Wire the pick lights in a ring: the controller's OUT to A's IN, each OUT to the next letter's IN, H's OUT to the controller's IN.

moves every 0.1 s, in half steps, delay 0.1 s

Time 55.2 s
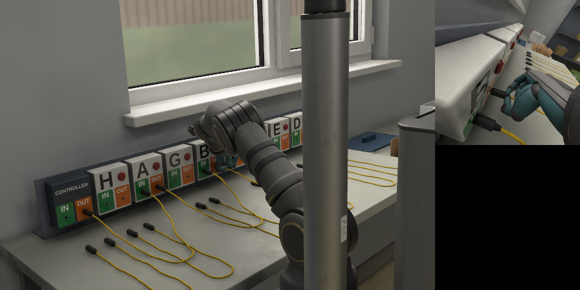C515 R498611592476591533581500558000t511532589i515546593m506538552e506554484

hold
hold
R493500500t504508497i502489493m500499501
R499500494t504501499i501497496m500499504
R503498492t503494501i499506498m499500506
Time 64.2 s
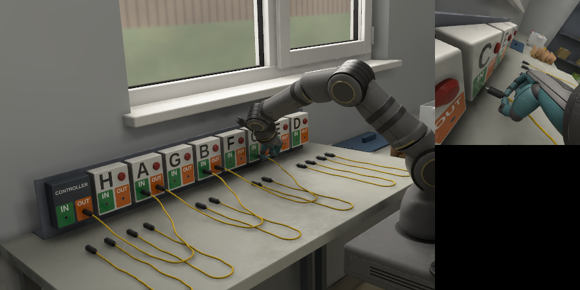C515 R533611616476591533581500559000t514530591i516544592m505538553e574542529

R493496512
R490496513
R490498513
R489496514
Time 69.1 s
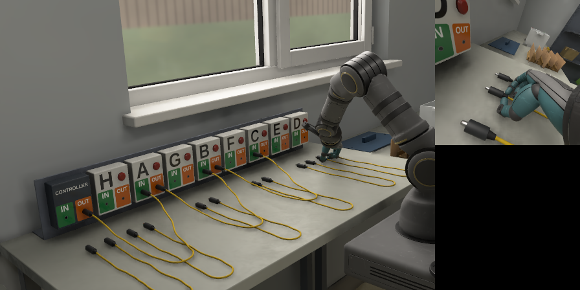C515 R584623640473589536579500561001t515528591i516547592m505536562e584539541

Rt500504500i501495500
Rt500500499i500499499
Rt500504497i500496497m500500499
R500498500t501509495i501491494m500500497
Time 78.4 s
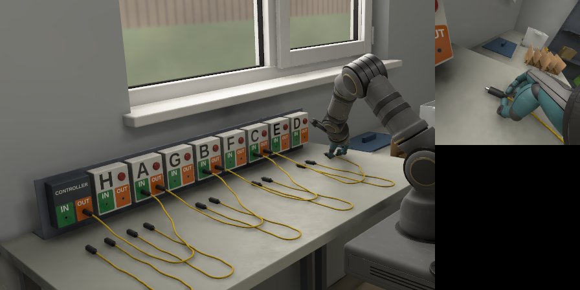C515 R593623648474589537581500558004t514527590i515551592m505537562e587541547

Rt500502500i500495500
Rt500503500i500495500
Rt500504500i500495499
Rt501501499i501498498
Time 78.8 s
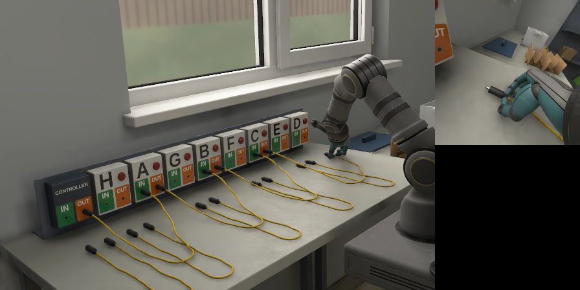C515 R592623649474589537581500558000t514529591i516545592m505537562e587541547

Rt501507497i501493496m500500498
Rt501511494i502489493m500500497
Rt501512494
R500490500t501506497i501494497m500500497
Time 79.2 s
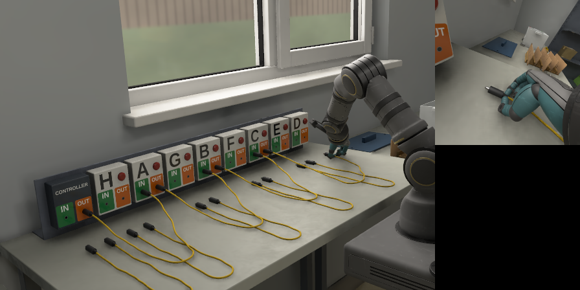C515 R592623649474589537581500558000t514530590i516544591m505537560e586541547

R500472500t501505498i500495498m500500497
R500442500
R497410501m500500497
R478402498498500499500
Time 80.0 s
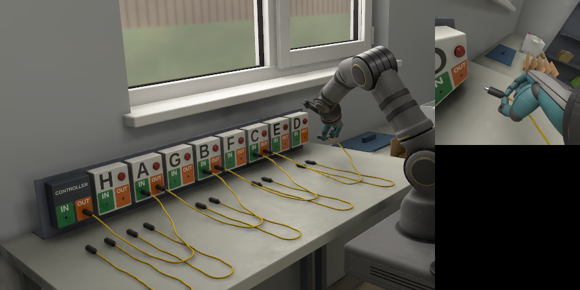C515 R583607648475590535581500559000t514529591i516544592m505537554e590537543

R422536532497500498500t501506497i501494496m500501499
R445526530t501508497i501493496m500501499
R469514521t502509496i502492495
Rt502510495i502491494
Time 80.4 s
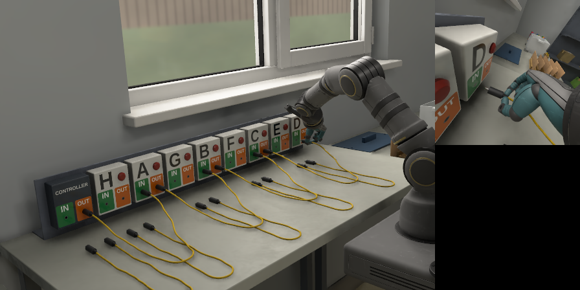C515 R573611653476591534581500558000t514530591i516544592m505538553e585543548

R495502504t502508496i502492495
Rt501505497i501495497
hold
hold
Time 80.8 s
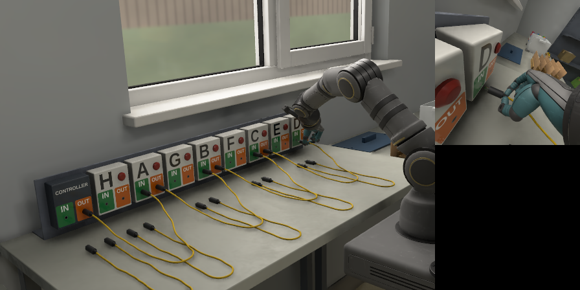C515 R572611653476591534581500559000t514530590i516544592m505538553e585544549

R498496503t501506498
R493494508
R491494511
R489496510
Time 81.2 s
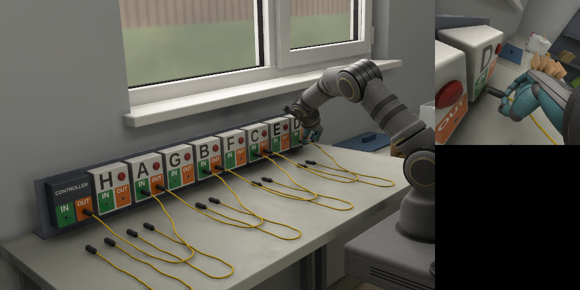C515 R571611654476591534581500559000t514529591i516544592m505538553e585544549

R491498511
R490500513
R487502513
R483502516
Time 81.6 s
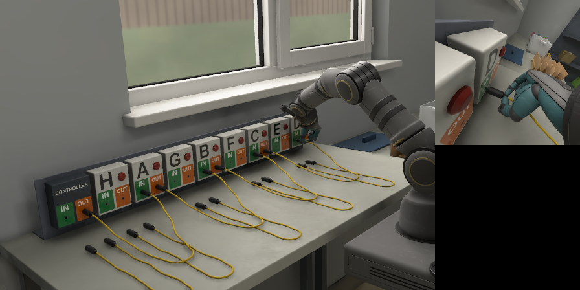C515 R570611655476591534581500558000t514530591i516544592m505538553e584546551

R478500517t502507497i502493496
R478500517t502508497i502492496
R477500514t502509496i501491495
Rt501510495i498491495
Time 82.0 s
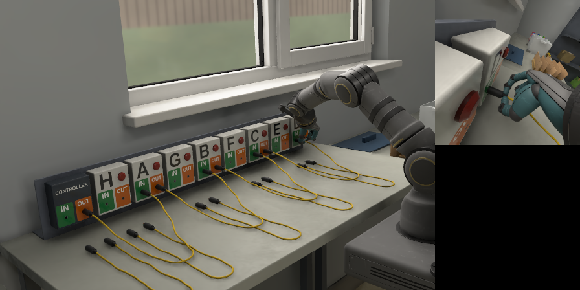C515 R570611657477591533582500558000t515529591i520543591m505538553e583548552

Rt502512494i498491495
Ri501490494
Rt503511494
hold
R486500508
R491500504t503507496i501495496m500500502
R494500499t502499500i499504500m500497504
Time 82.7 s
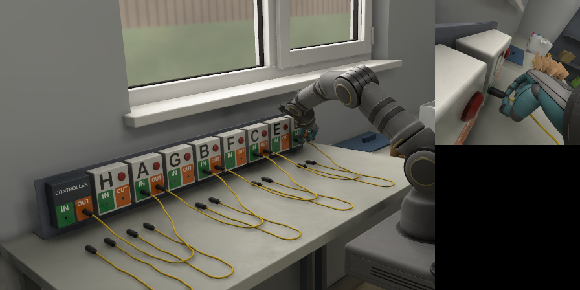C515 R569611657476591534582500558000t513530590i516544591m505538553e583548553

R499500495t502493500i499511500m500499508
R503496490t502492501i499511501
R510480483t502491501i499510500
R517464468t500496501i499504501m500501503
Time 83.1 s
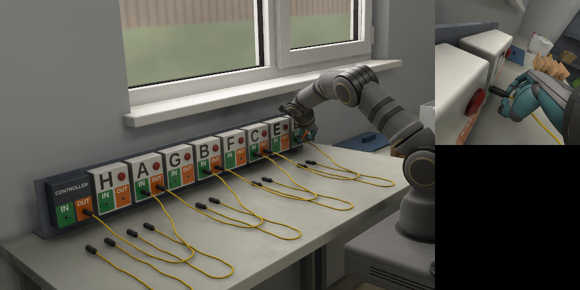C515 R568611656476591534581500559006t514526590i515553591m506536560e583547552

R512458437t500499500
R503464403501498503500i500499500
R492478374502498504500
R483496359
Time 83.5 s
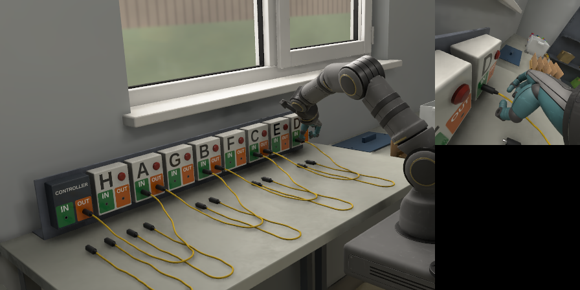C515 R570606649475591534581500559012t515522591i514557592m506537562e585540545

R481522362503498502500
R481544374502496501500
R485562405502496501500
R492566437501496503500
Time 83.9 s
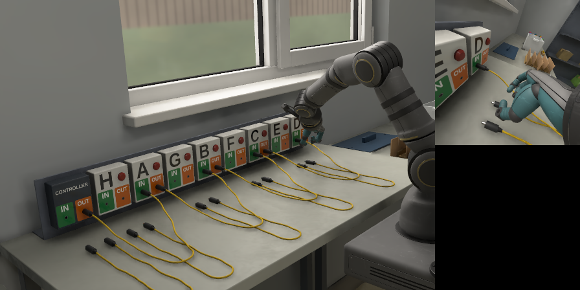C515 R567608626473589536580500560012t515523590i514556591m506537562e590531528

R497552466
hold
hold
hold
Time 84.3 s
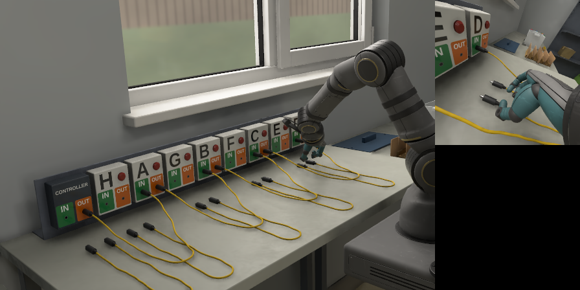C515 R566615620472589536579500561012t515523590i514556591m506537562e589532527

R500502500
hold
R499502502
R495510504
R492522509
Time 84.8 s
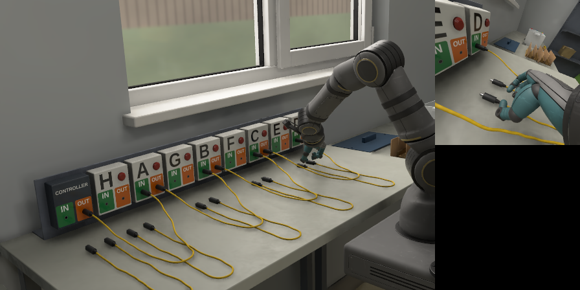C515 R566616620472589536579501561012t515523590i514556591m506537562e589532527

R491532511501500498500
R492536509t500502500i500497500
R493532508t500504500i500495500e478514513
R495524504t500504500
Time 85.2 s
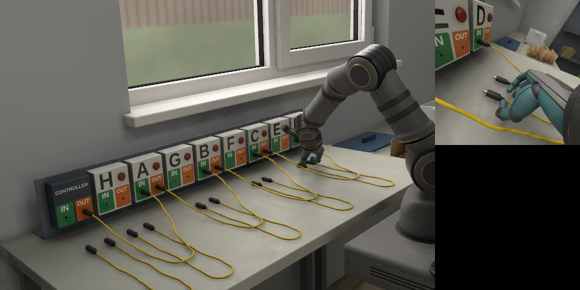C515 R565620621472589536579500561010t515523590i514555591m506537562e585534528

R498516503i501495500
Rt500502500i501495500
Rt500502500i501495500
Rt500502500i500495500
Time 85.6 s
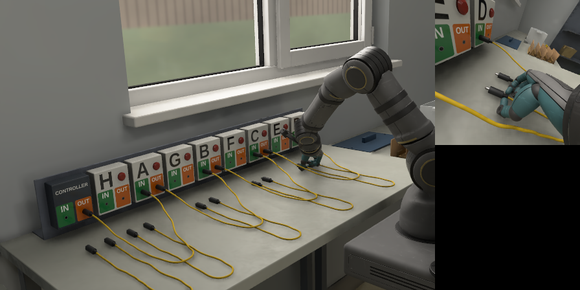C515 R564623622472589536579500561004t515527591i515549592m506537562e583535529

Rt500502500i500495500
Rt500503500i500495500
Rt500500499i500499500
Rt501504497i501497497m500500499
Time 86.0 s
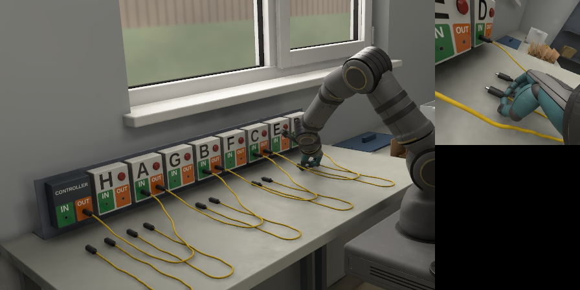C515 R564623622472589536579500561000t515528591i516545592m506537562e583535529

R500498500t501508496i502493495m500500497
R499486502t501511495i502491494
R497468505498500499500i501490494m500500497
R484450518497502498500t501510495m500500497
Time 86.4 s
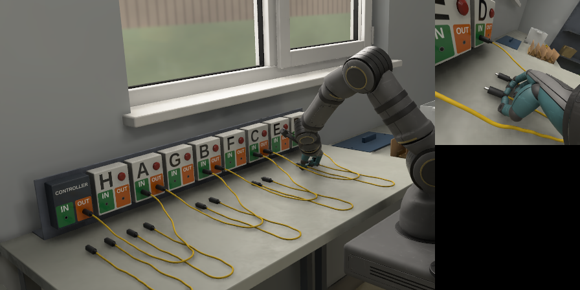C515 R564622622472589536579500561000t515530590i517544591m506537560e584535529

R470438533497504498500
R453442554497504498500m500500497
R443456563495504497500
R444474562
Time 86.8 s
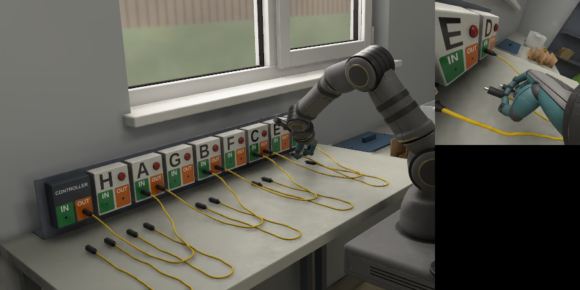C515 R558613628474590535580500560000t514530590i517544591m506537556e584536533

R453488551497504498500m500500498
R470496533498502499500
hold
Rm500500498
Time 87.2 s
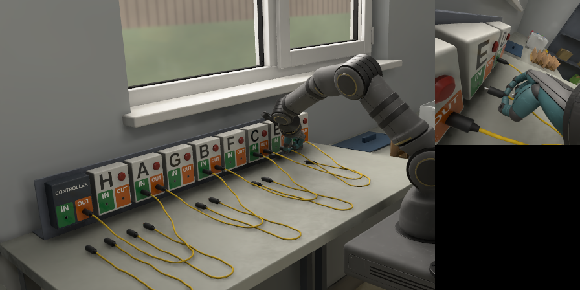C515 R553612634476591534581500559000t514530590i517544591m506537555e580540537

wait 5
R502498501
hold
hold
R502500504
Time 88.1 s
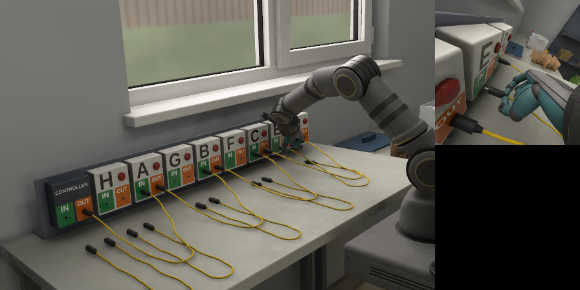C515 R552611635476591534581500559000t514530590i517544591m506537553e580541538

R502500508
R499500509
R497500510
R494498510
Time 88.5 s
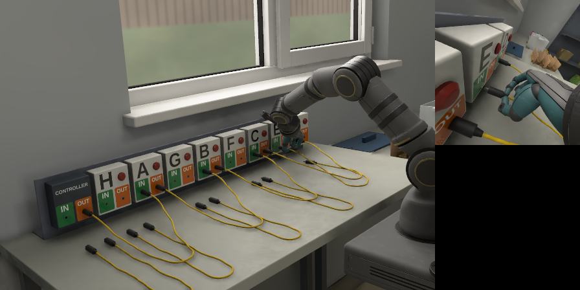C515 R553612636476591534581500559000t514530590i517544591m506537553e580541539

R494498510
R489498510
R488498509
R484498511
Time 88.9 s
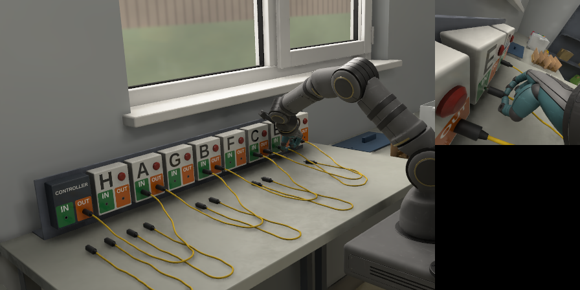C515 R551611637476591534581500559000t514530590i517544591m506537553e579542540

R481498512
R477498514
R474498517
R476500516
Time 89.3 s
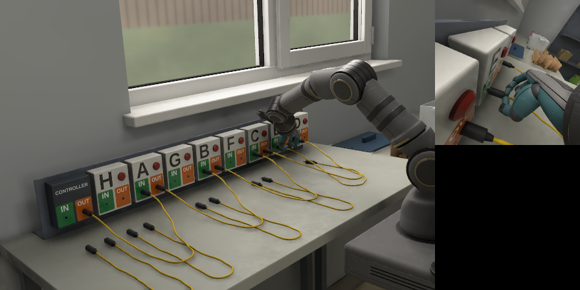C515 R550611638476591534581499558000t514530589i517544591m506537553e578544541

hold
hold
hold
hold
R491498504t502508496i500491495
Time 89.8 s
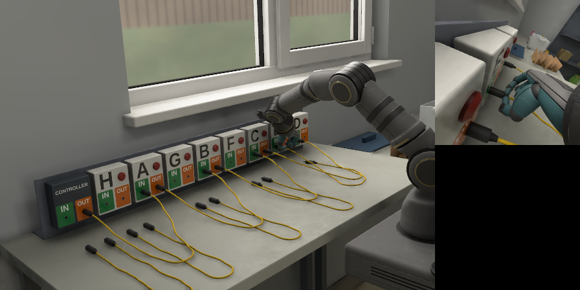C515 R549611639476591534582500558000t514530589i517544591m506537553e577545542

R495500497t502502499i500498499m500500504
R499498495t501495501i499507501m500498506
R502496492t501493502i498511501m500498507
R510484487t500492502i498512501m500500506
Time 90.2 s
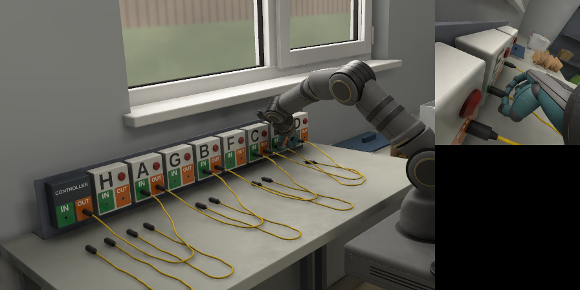C515 R549611638476591534581500559001t514529590i517547591m506536557e578544541

R522470483t500495500i497508500
R545460476i498503500
R570460470502498501500i499500500
R595476467i500499500
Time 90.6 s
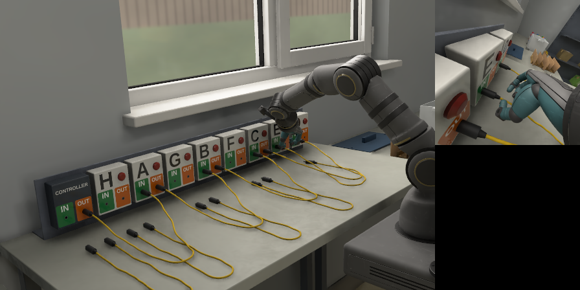C515 R553607636476591534581500559012t515523590i514557592m506536562e580541539

R610496466502498504500t500501500
R605526470501498503500
R591550473501498503500
R565562481501498503500
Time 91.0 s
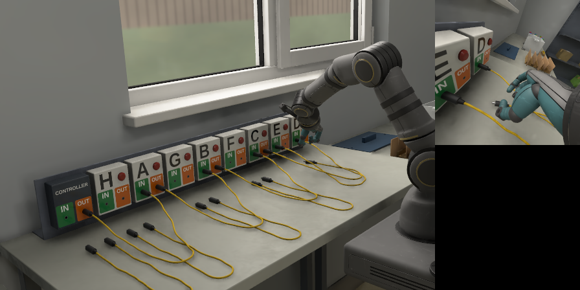C515 R570608630474590535580500560011t515523590i514556592m506536562e591532532

R543560487503498502500
R523544493
R511526497502498501500
hold
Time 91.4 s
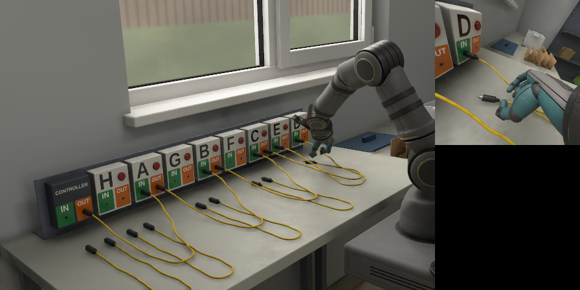C515 R575615628472589536579500561010t515523590i514556592m506536562e590532531

hold
hold
R500500500
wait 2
R499508509500486500500
R497518517500474500500
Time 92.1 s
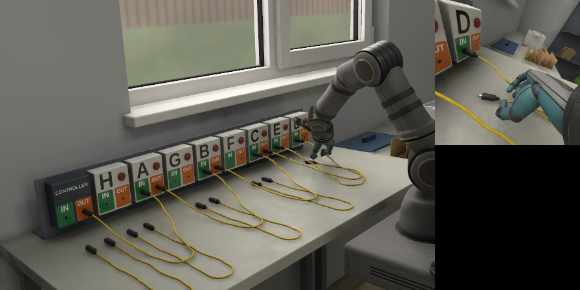C515 R575616628472589536579500561010t515523590i514556592m506536562e590532531

R496530521500462500500
R495534520500458500500t500502500i500497500
R496530514500466500500t500504500i501495500
R497526510500478500500
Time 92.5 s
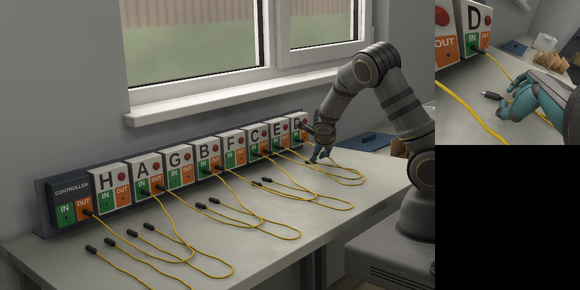C515 R574619631467589531569500573010t515524590i514556592m506536562e589533534

Rt500503500i501495500
R501510503t500502500i500495500
Ri500495500
Rt500502500i500495500
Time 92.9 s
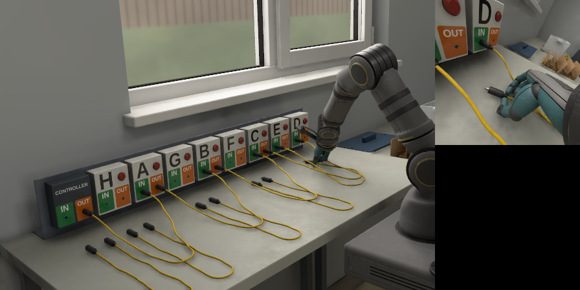C515 R574623632464589528561500579003t515527590i515550592m506536562e588534535

Rt500503500i501495500
Rt500503500i501495499
Rt500500499i500499500
Rt501505498i501495497m500500499
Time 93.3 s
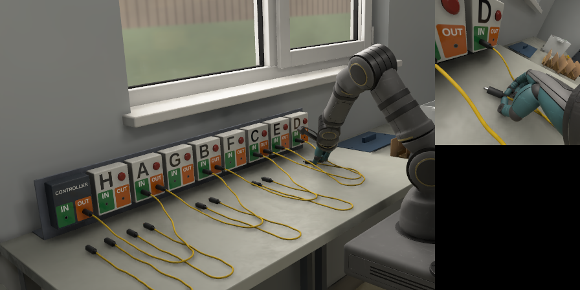C515 R574623632464589528561500579000t515529591i516545592m506536562e588534535

R499496502t501509495i502491494m500500497
R499482502t501512495i502489493
R499462502500502500500m500500497
R502432504498508499500m500500497
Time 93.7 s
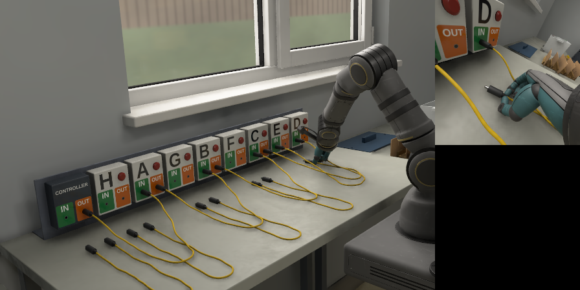C515 R574622632464589528561500579000t515530590i516544591m506537560e588534535

R507408511498514499500t501511494
R521402534497520498500m500500497
R538416561497522498500i502489493
R549450588497524498500
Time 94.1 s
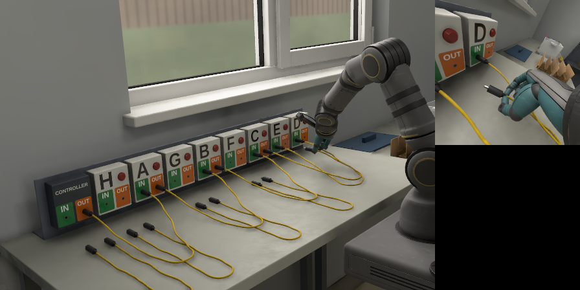C515 R575609634467590530567500574000t515530590i516544591m506537556e597530535

R551486606497524498500m500500498
R538518614498524496500
R520538610498524496500
R501540592498520499500m500501499
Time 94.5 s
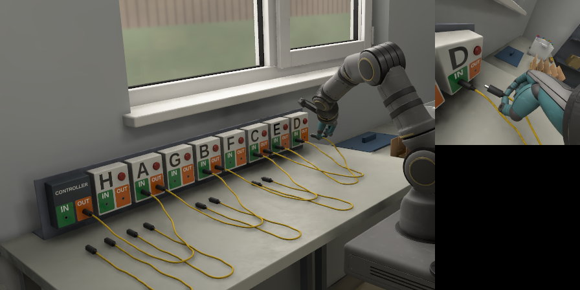C515 R582606648471591531575501566000t514530590i516544591m506537554e594535543

R488532570500514500500
R487520544500508500500
hold
hold
